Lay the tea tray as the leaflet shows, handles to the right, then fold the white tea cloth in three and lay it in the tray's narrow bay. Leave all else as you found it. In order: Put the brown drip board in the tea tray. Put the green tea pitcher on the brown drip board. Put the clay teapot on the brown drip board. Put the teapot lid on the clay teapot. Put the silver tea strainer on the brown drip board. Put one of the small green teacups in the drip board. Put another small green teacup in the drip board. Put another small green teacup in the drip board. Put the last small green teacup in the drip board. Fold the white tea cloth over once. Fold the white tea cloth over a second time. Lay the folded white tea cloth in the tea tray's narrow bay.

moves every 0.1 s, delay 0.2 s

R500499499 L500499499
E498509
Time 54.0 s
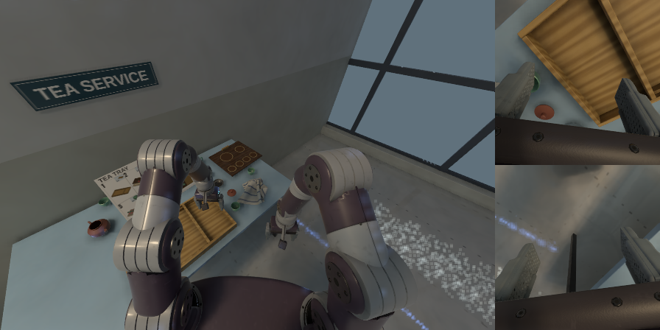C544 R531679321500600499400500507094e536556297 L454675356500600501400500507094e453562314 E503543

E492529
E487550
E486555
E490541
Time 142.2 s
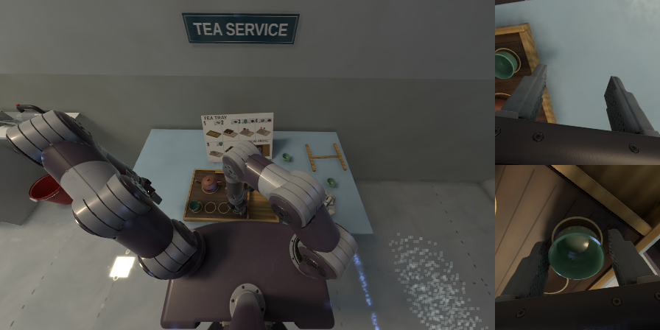C558 R484717318500600500569500427068e495591308 L388682317500600500406500533068e408560298 E500557

hold
R501487499
R504476500500502500500
R517474504500508500500
R533479508500516500500
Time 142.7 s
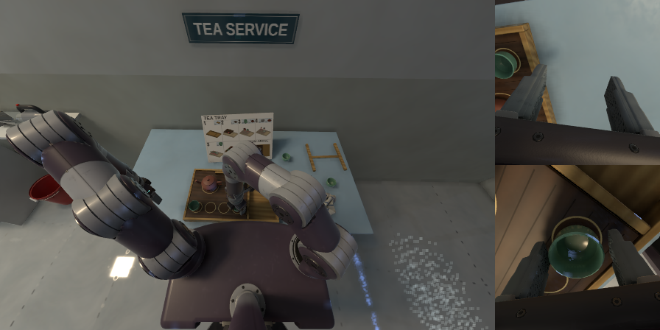C558 R484715318500600500569500428068e495589307 L388682317500600500406500533068e408560298 E500557

R547488511500523500500
R555496513500527500503
R558500514499528500500e538498529 Le500500500
R559501514499528500500e541499529 Le501500500
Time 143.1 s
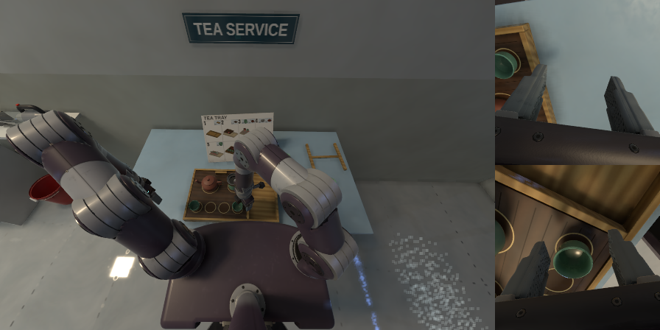C558 R500706322500600501547501412068e509580313 L388681317500600500406500533068e408560299 E500557

R559501514500529500500
R559500514500529500500
R559500515500529499500
R559501514500529499500
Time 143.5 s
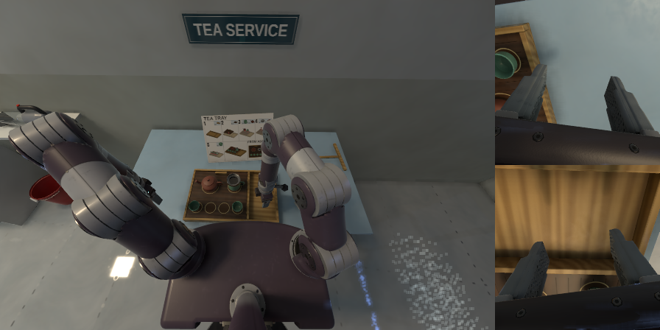C558 R521708327499600500512500401071e523581322 L388682317501600500406501533068e408561298 E500557

R558500514501528499503
R558500513501528500500
R558501513500529500500
R559502512500529500500
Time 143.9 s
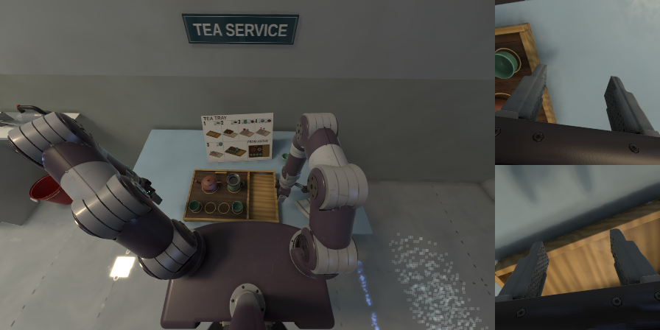C558 R545708334500600500471500404074e545581325 L387682317500600500406500533068e407561298 E500557

R560502512500529500500
R560501513500529499500
R559500513500529499500
R559500513500529499503
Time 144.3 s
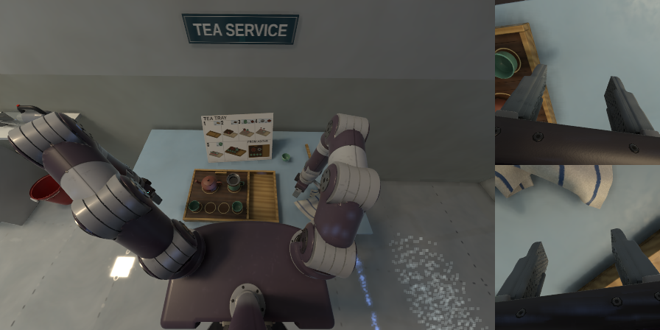C558 R570708340499600500434499425074e565583324 L387682317500600500406500533068e407561298 E500557

R559500514500529499500
R559500514500529499500
R558500513501528499500
R556500513501527499500
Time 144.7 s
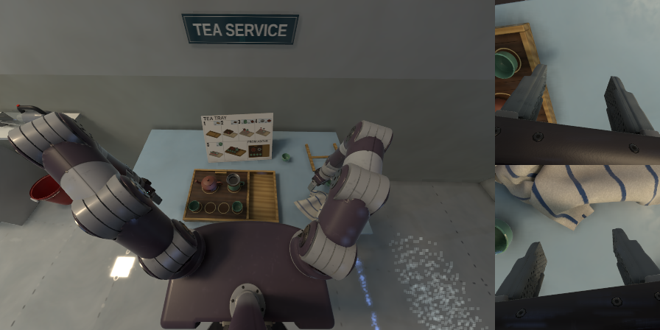C558 R598709347499600500407499464077e584589321 L387682317500600500406500533068e407561298 E500557

R546500510500523499500
R533500507500516499500
R517500504500509499500
hold
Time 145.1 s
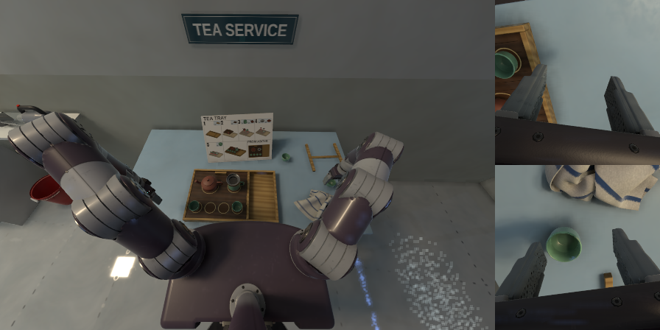C558 R617709351499600500400499497077e591596318 L387682317500600500406500533068e407561298 E500557

R501499499
R500499499
R500501500
R499509504
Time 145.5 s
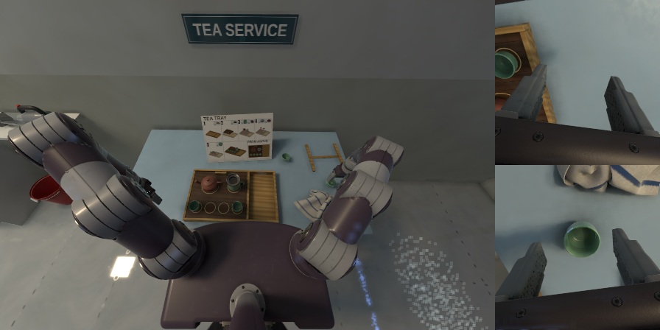C558 R621709352500600500400500505077e593598318 L387682317500600500406500533068e407561298 E500557

R499518508
R499525510
R499528509
R500526506
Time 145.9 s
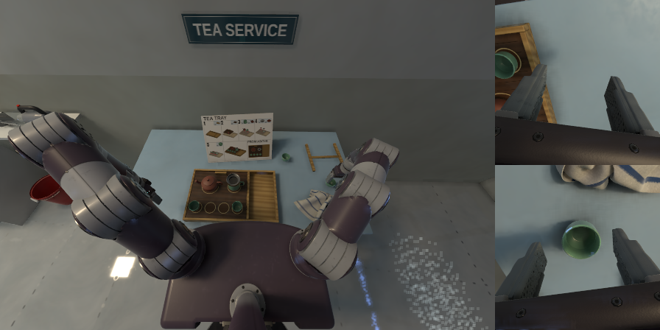C558 R621713354500600500400500505077e593603319 L387682317500600500406500533068e407561298 E500557

R499522503
R500513502
hold
hold
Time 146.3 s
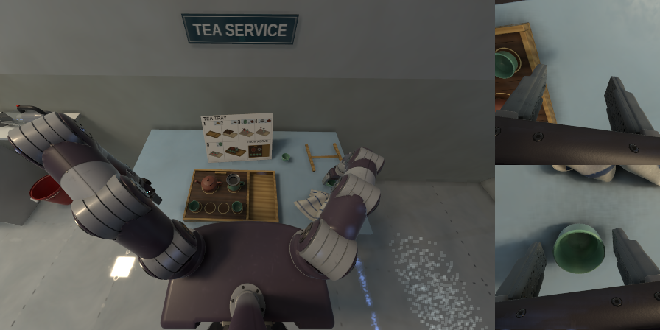C558 R621725357499600499400499505077e592616320 L387682317500600500406500533068e407561298 E500557

hold
hold
R499499499500500500464
hold
hold
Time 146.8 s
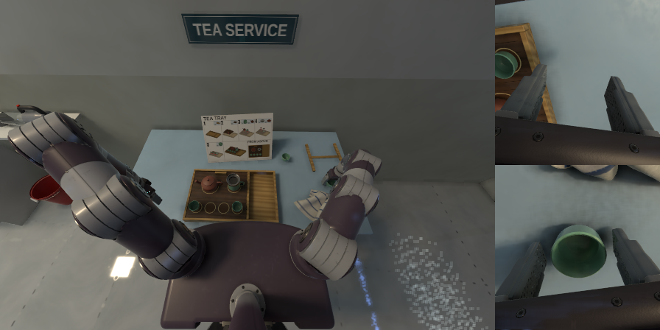C558 R621726358500600500400500505077e592617321 L387682317500600500406500533068e407561298 E500557

hold
R500499499
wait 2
R500486499
R500473499
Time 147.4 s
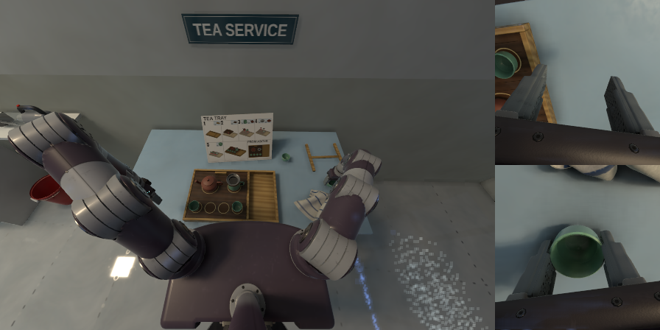C558 R621726358500600500400500505052e592617321 L387682317500600500406500533068e407561298 E500557

R499461499
R494457497500498500500
R480460494500494500500
R464469490500490500500
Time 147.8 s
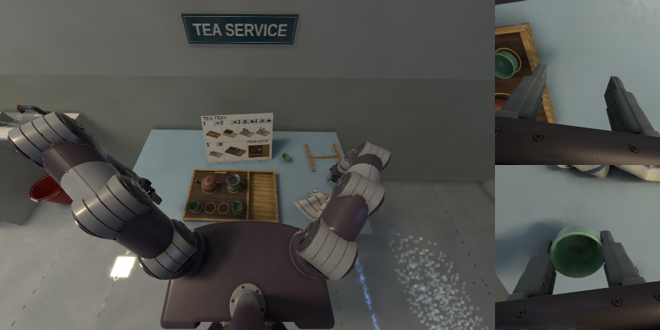C558 R620712357500600501400500504052e591602320 L387682317500600500406500533068e407561298 E500557

R451482487499486501500
R443493485499483501500
R441499484499483501500
R440500484499483501500
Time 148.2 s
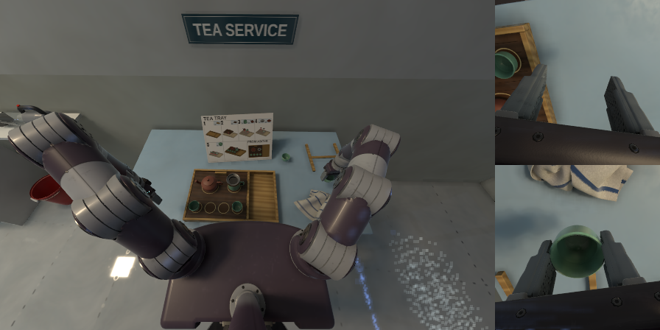C558 R604704354501600501401501488052e585589321 L387682317500600500406500533068e407561298 E500557

R440500484500482501500
R440500483500482501500
R440500483500482501500
R440500484500482501500
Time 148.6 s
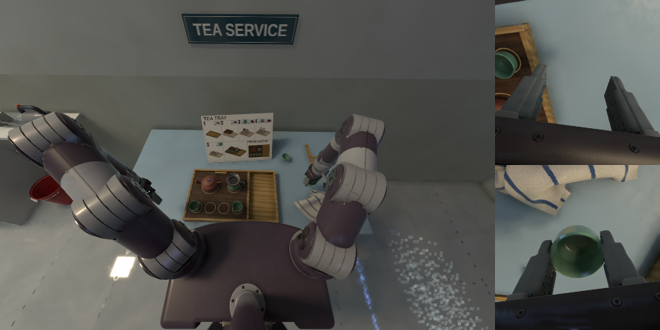C558 R579704347501600501407501463052e571582323 L387682317500600500406500533068e407561298 E500557

R440500484500482501500
R440500484500483501500
R440500484499483500500
R440499484499482500500
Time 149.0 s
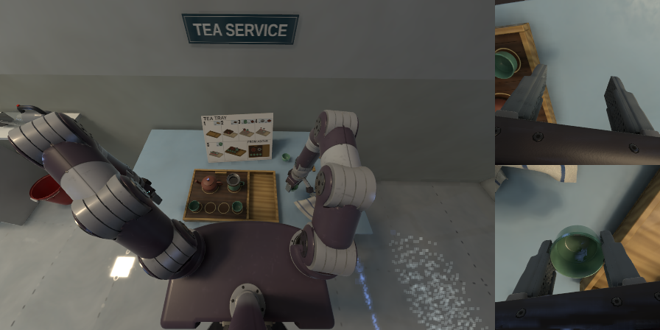C558 R554704341500600501420501440052e554579325 L387682317500600500406500533068e408561298 E500557

R440500483500482501500
R441500482500483501500
R441500482500482501500
R440500483500482501500
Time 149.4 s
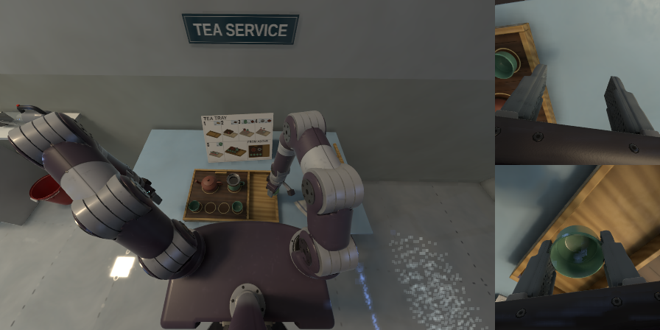C558 R528704334501600500438501422052e533578323 L388682317500600500406500533068e408561298 E500557

R440501482500482501500
R440500483500483500500
R441500483500483500500
R441500483500482501500
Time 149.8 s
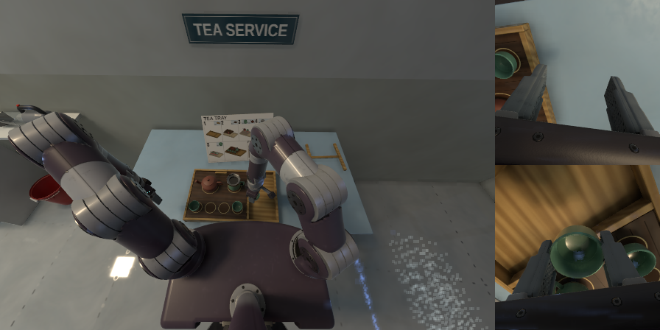C558 R503705328501600500460500408052e513579317 L388682317500600500406500533068e408561298 E500557

R441499483500482502500
R443499484499483501500
R453499486499486501500
R466499490500490501500
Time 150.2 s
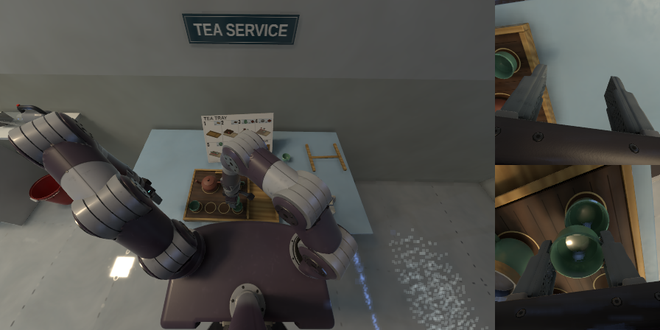C558 R478705322501600501485501401052e496581307 L388682317500600500406500533068e408561298 E500557

R482499494500495501500
R494499497500498501500
R500499499
hold
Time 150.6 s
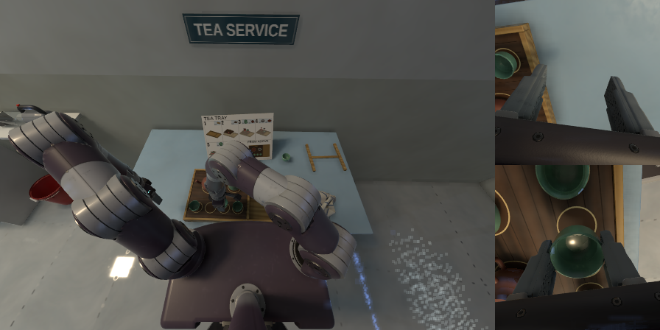C558 R466705318501600500497500400052e489584301 L388682317500600500406500533068e408561298 E500557

hold
hold
R501508500
R501518501
R501523501
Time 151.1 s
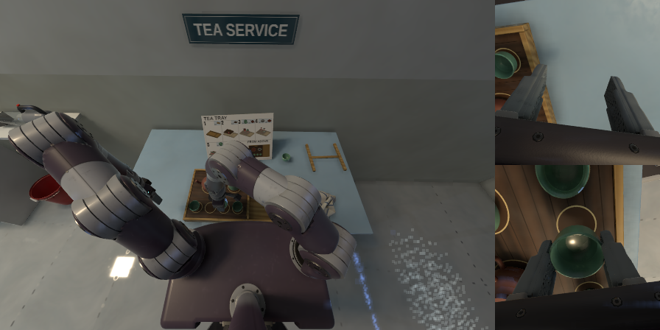C558 R466705319500600500497500400052e488585301 L388682317500600500406500533068e408561298 E500557

R501522500
R501517499
R501512499
R501506499
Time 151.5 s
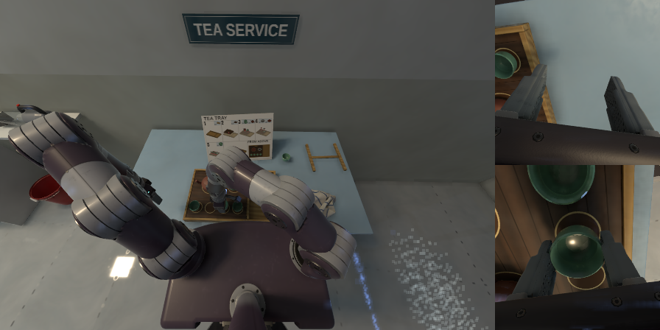C558 R466714319501600500497500400052e487592303 L388682317500600500406500533068e408561298 E500557

R501502499500500500516
hold
hold
hold
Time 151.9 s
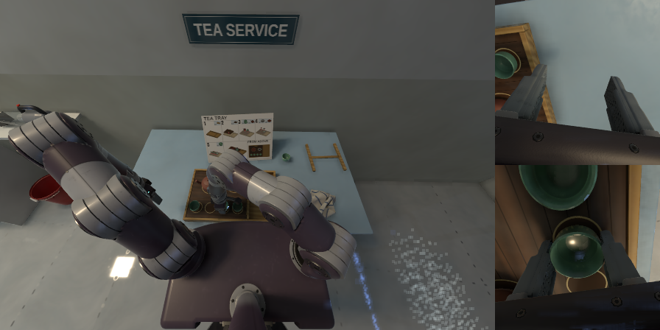C558 R466717319500600500497500400052e486595303 L388682317500600500406500533068e408561298 E500557

hold
hold
hold
hold
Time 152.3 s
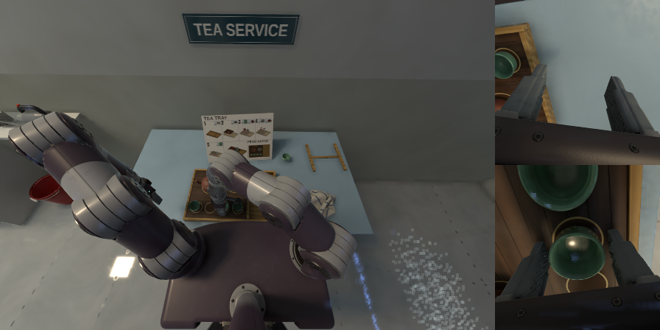C558 R466718319500600500497500400068e486595303 L388682317500600500406500533068e408561298 E500557

hold
R501486499
R502472499
R510463499500503500500
R520461499500507500500
R538470499500513500500
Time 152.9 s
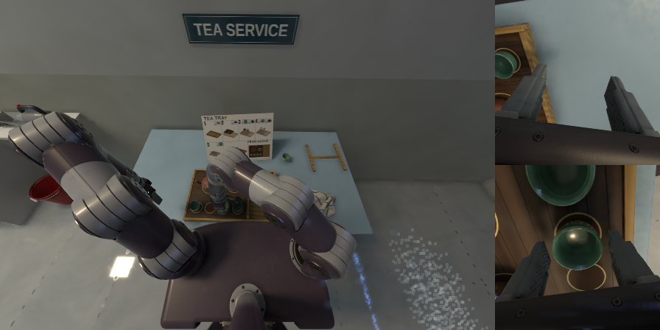C558 R466712319500600500497500400068e487590302 L388682317500600500406500533068e408561298 E500557

R553483498500518500500
R561490498499521500500
R563491498499522499500
R563491498500522499500
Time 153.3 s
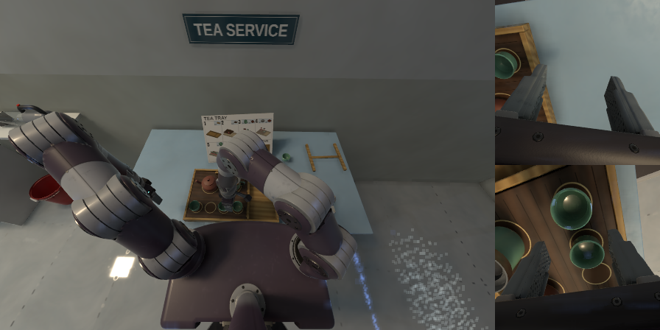C558 R481700319499600501480501402068e497576304 L388682317501600500406501533068e408561298 E500557

R563491497500522499500
R563491497500522499500
R562490499500522500500
R562490499500522500500
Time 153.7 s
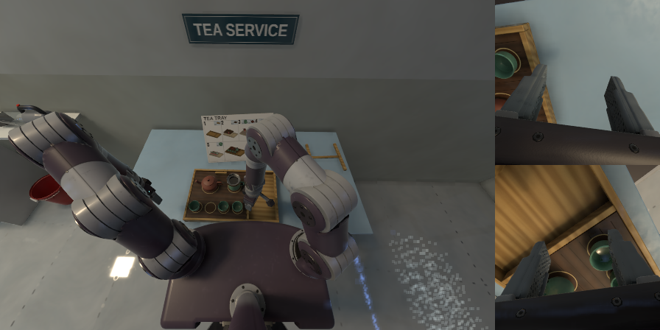C558 R507696318500600500450500414068e512570309 L388682317501600500406501533068e408561298 E500557

R563490499500522499500
R563490499500522499500
R563490499500522499500
R562491498500522499500
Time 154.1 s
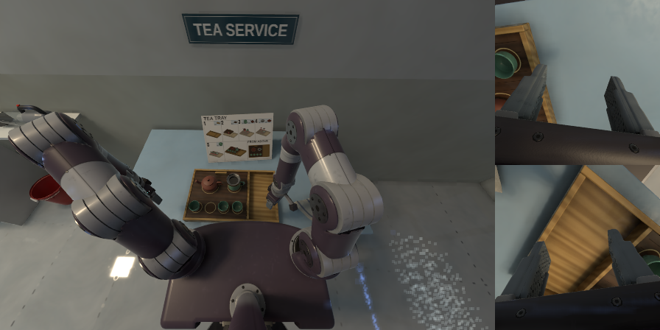C558 R536692317499600500422500437068e541564311 L388682317501600500406501533068e408561298 E500557

R562491498500522499500
R562491498500522500500
R563490499500522500500
R564489499500522500500
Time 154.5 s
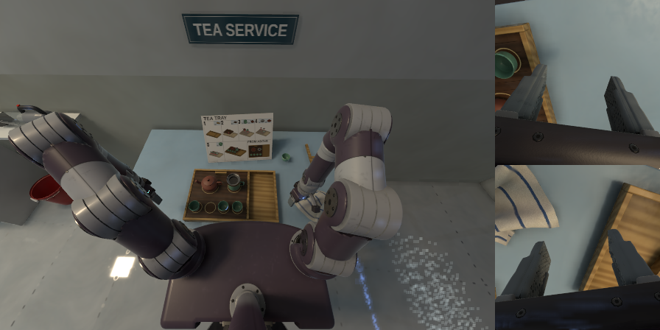C558 R559689317500600500408500462068e557562308 L387682317500600500406500533068e407561298 E500557

R565490497500522499500
R564491496500522499500
R560492496499521499500
R550493497499517498500
